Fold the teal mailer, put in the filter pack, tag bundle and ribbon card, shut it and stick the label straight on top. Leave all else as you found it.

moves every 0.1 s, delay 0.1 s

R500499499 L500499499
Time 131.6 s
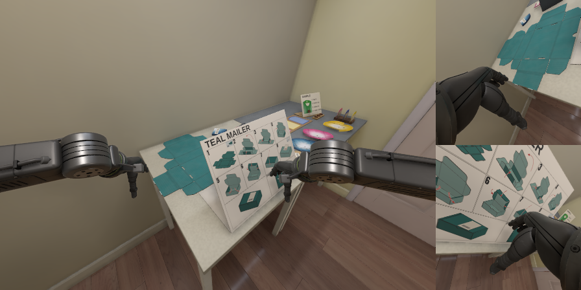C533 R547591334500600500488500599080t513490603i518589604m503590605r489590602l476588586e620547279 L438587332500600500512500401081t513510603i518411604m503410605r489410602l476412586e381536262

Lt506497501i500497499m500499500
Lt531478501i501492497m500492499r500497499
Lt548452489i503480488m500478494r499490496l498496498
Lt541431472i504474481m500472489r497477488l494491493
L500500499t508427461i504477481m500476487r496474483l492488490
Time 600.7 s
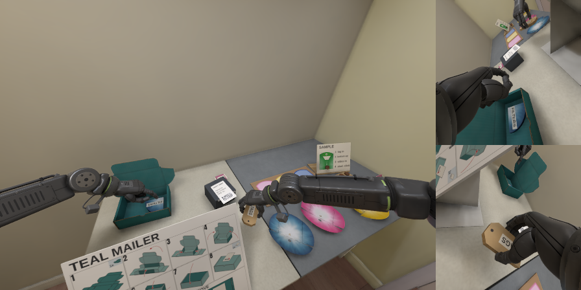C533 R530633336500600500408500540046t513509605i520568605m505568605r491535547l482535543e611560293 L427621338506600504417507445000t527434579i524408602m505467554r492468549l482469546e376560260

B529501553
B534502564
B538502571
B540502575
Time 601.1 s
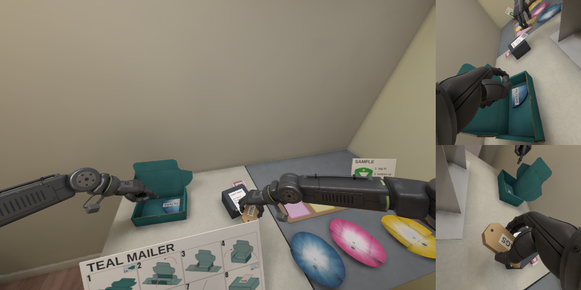C533 R530633336500600500408500540046t513509605i520568605m505568605r491535547l482535543e612560289 L427622338506600504417507445000t527434579i524408602m505467554r492468549l482469546e377560260

B539503574
B536503568
B531502559
B525501546
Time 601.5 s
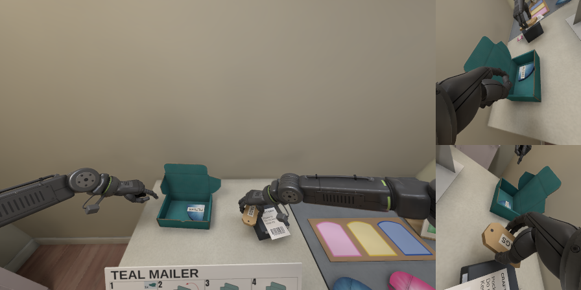C533 R530633335501600500408501540046t513509605i520568605m505568605r491535547l482535543e611560292 L427622337506600504417507445000t527434579i524408602m505467554r492468549l482469546e376560258

B516500531
B507500514
hold
hold
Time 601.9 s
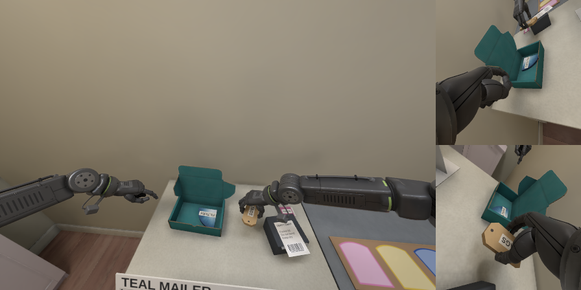C533 R530633335501600500408501540046t513509605i520568605m505568605r491535547l482535543e611560292 L427621337506600504417507445000t527434579i524408602m505467554r492468549l482469546e376560257

hold
hold
hold
hold
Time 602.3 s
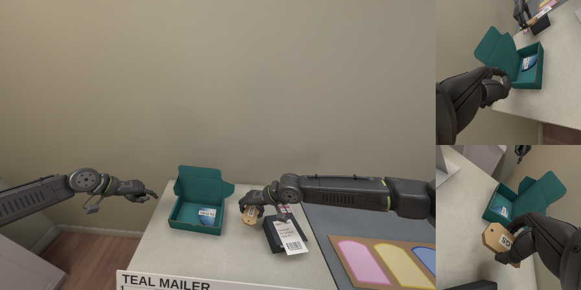C533 R530633336500600500408500540046t513509605i520568605m505568605r491535547l482535543e611560293 L427621337506600504417507445000t527434579i524408602m505467554r492468549l482469546e376560259

hold
hold
R481502504500498500500
R461505511500495500500
